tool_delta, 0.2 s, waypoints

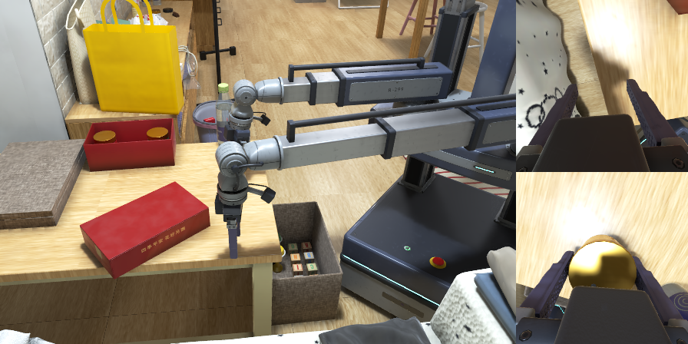R -77 720 1098, -16 99 -6, -35 0 94, 75. L -58 724 766, 0 100 0, 5 0 100, 66. Camera 770, 0 56 83, 100 0 0

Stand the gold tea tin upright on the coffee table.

R500500500500500500490 L500500500
